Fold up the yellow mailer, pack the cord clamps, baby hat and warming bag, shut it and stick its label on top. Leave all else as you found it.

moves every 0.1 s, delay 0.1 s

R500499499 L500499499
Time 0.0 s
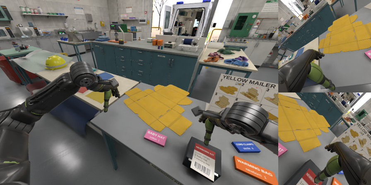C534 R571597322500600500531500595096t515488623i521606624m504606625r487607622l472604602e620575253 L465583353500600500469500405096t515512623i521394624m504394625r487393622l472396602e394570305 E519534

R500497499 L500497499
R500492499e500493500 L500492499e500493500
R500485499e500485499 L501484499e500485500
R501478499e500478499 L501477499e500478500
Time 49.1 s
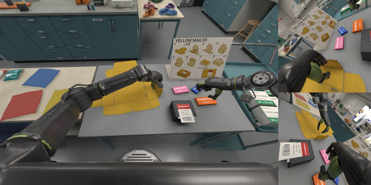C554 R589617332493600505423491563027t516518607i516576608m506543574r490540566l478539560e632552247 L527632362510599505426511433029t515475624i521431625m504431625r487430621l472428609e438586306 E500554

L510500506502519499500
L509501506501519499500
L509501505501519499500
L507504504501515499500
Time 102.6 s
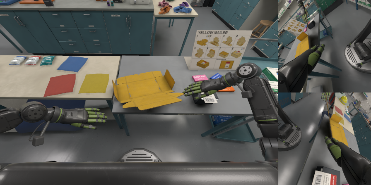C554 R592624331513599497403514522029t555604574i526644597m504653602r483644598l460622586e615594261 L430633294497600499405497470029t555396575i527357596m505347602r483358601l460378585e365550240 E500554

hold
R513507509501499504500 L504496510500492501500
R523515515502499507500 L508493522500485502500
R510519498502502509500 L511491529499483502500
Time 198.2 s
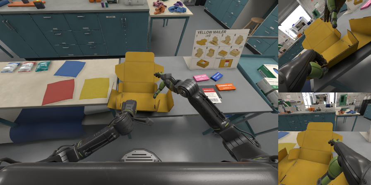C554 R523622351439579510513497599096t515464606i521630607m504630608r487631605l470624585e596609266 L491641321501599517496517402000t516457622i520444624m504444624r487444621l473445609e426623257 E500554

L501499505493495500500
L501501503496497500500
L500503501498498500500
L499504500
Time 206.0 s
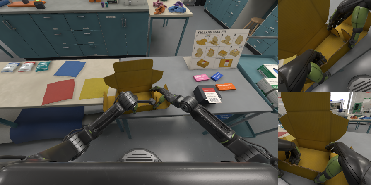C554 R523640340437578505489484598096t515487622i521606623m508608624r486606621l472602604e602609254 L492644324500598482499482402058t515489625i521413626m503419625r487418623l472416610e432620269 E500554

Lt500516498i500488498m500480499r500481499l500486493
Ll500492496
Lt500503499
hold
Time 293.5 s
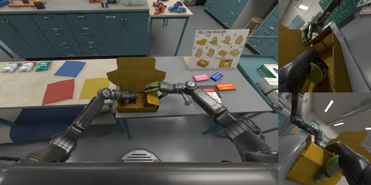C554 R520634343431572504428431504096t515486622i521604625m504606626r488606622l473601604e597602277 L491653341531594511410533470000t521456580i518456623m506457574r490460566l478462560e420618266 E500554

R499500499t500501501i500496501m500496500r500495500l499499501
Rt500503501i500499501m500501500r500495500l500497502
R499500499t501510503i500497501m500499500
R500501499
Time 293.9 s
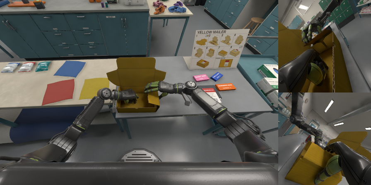C554 R521634343431572504428431504096t515486622i521602625m504604626r488600622l472599605e597602277 L491653341531594511410533470000t521456580i518456623m506457574r490460566l478462560e420618266 E500554

Ri500497501r500498500
R499500499t500507502i500497500m500498500r500497500l499500500
R499500499
Ri500498500m500498500
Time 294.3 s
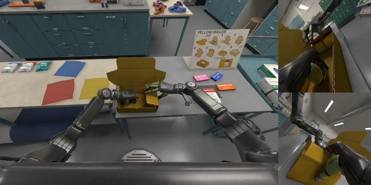C554 R521635343431572504428431504092t515493625i521597626m504602626r488597622l472596606e597602276 L491653341531595511410533470000t521456580i518456623m506457574r490460566l478462560e420618266 E500554

R499500499t500505501m500498500r500499500l500501500
R500500499t500505501i500499500r500499500
Ri500499500l500499500
R499500500t501505501i500498500m500499500r500499500
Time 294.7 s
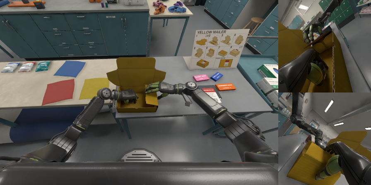C554 R522635343431572504428431504087t514496625i521596626m504600626r488596622l472596606e597602276 L491653341531595511410533470000t521456580i518456623m506457574r490460566l478462560e420618266 E500554

Rr500498500
Rm500499500
Rm500499500
Rt500504501
R499502499
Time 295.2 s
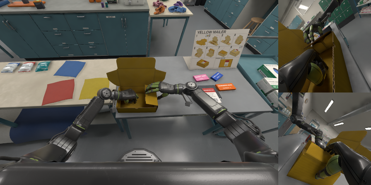C554 R522636343431572504428431504084t515497625i521594626m504598626r488594622l472595607e597602276 L491653341531595511410533470000t521456580i518456623m506457574r490460566l478462560e420618266 E500554

R499505499
R499507499
R499506499i500499500
R499504499
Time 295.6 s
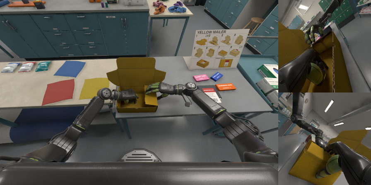C554 R522638343431572504428431504083t515499626i521595626m504598626r488594622l472595607e596603276 L491653341531595511410533470000t521456580i518456623m506457574r490460566l478462560e420618266 E500554

hold
hold
hold
hold
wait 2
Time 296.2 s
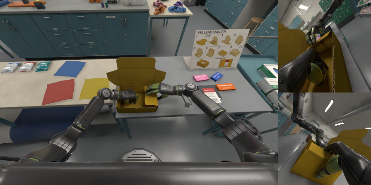C554 R522638343431572504428431504082t515499626i521594626m504598626r488594622l472595607e596603276 L491653341531595511410533470000t521456580i518456623m506457574r490460566l478462560e420618266 E500554

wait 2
R497495500t500501500i500501500r500501500
R496491500t500496499i500505500m500503500r500506500l500504498
R496488500t501492498i500510499m500507500r500508500l500508496e504495502
R497488499t501492498i500510498m500508500r500508500l500508496e505495502
R497488499t501495498r500507500e504496502
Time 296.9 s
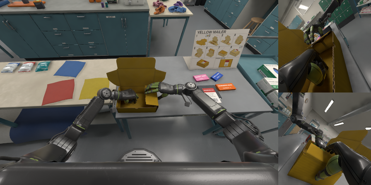C554 R521635343431572504428431504096t515490624i521602625m504603626r488601622l472601604e598601277 L491653341531595511410533470000t521456580i518456623m506457574r490460566l478462560e420618266 E500554

R497488500t500498499
R497488500r500503500
R497490499t500502501
R498496499t500503502
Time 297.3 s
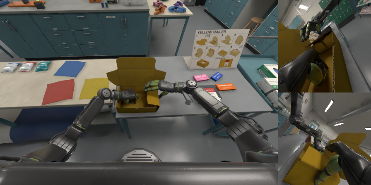C554 R520631343431572504428431504096t515484621i521606624m504607626r488607622l472604602e599600277 L491653341531595511410533470000t521456580i518456623m506457574r490460566l478462560e420618266 E500554

R500503500t500506502i500494501m500495499r500495500l500497502
R501505499t500503501
R501505499i500492501m500490500r500490500l500493504
R500505499i500494500m500494500r500496500l500496502
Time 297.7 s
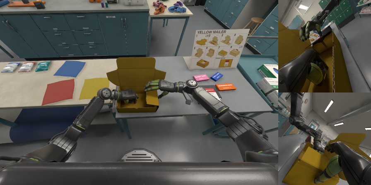C554 R521632343431572504428431504096t515487623i521600625m504602625r488602622l472601604e598601277 L491653341531595511410533470000t521456580i518456623m506457574r490460566l478462560e420618266 E500554

R500505500i500489500m500489500r500491500l500493503
R501505500t500512503i500499500m500500501r500495500l500496502
R501504499t500515504i500501501m500501501
R500503499t500516503i500499501m500499500r500496500l500499501
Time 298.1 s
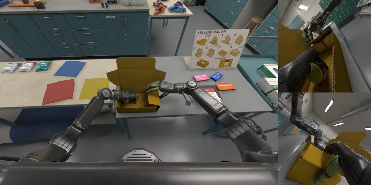C554 R522634343431572504428431504088t515491624i521593625m504594626r488593622l473593608e598601276 L491653341531595511410533470000t521456580i518456623m506457574r490460566l478462560e420618266 E500554

R499503499m500498499
R499503499i500497500
R499503499
R500503499
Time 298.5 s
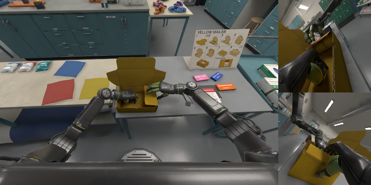C554 R522636343431572504428431504075t515502626i521590626m504593625r488590622l473591608e597602276 L491653341531595511410533470000t521456580i518456623m506457574r490460566l478462560e420618266 E500554

R500504499
R499504500m500499501
R499503500
Rm500499500
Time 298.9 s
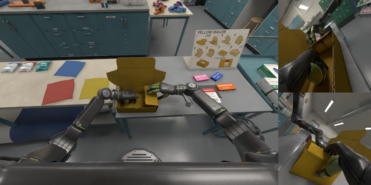C554 R523637343431572504428431504074t515503626i521591626m504593626r488590622l473591608e597602276 L491653341531595511410533470000t521456580i518456623m506457574r490460566l478462560e420618266 E500554

R499500499
hold
Rt500502500i500499500
hold
R499500499r500499500l499499500
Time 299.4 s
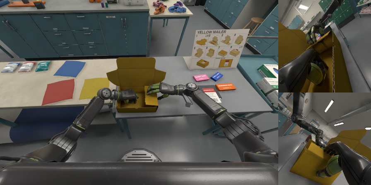C554 R523638343431572504428431504073t515503626i521590626m504592625r488590622l473591608e597602276 L491653341531595511410533470000t521456580i518456623m506457574r490460566l478462560e420618266 E500554

R500501499500500499500
R500502499t501502500i500499500
R500502499500500499500
R500501499500500499500m500499500r500499500l500500501
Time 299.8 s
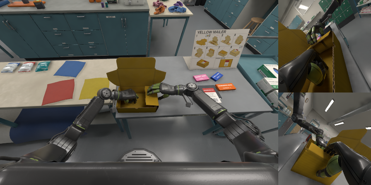C554 R523639343432573504427431504071t515504626i521590626m504592625r488589622l472590608e597602276 L491653341531595511410533470000t521456580i518456623m506457574r490460566l478462560e420618266 E500554

R500501499t500502500i500499500l500499501
R500501500500500499500
R500501500500500498500i500498500m500499500r500499500
hold
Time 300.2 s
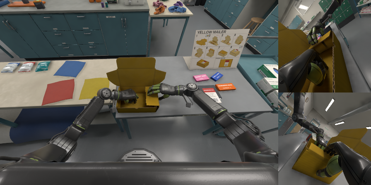C554 R524639343433574504426433504069t515506626i521589626m504591625r488588622l472590609e597602276 L491653341531595511410533470000t521456580i518456623m506457574r490460566l478462560e420618266 E500554

R499500499t500501500m500499500r500499500l500499500
Rt500502500m500499500r499499500
Ri500499500
Rm500499500r500498500l500499500
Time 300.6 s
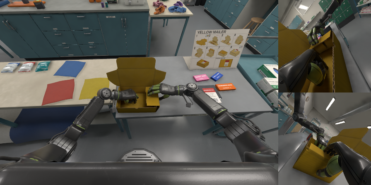C554 R524640343433574504426433504067t515507626i521588626m504590625r487587622l472588609e597602276 L491653341531595511410533470000t521456580i518456623m506457574r490460566l478462560e420618266 E500554

Ri500498500m500499500
hold
R498499499t500502500m500499500
hold
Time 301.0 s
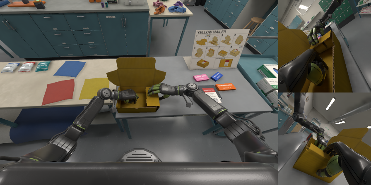C554 R524640343433574504426433504066t515507625i521587626m504589625r488585622l473587609e597602276 L491653341531595511410533470000t521456580i518456623m506457574r490460566l478462560e420618266 E500554

Rm500499500
Rr500499500l500499500
Rt501503500
R498498499500500499500
R496497499500500497500m500499500
R494497499500500496500i500498500
R494497499500500496500
